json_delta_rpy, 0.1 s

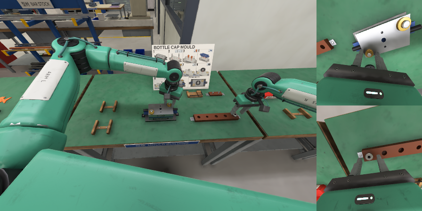R 563 -370 55, 1 -1 -100, -22 98 -1, 46. L 538 19 81, 0 0 -100, 29 96 0, 37. Camera 132 12 542, 63 11 -77, 17 -98 0

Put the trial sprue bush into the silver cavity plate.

{"right": {"position": {"x": -0.1, "y": -0.1, "z": -2.7}}}
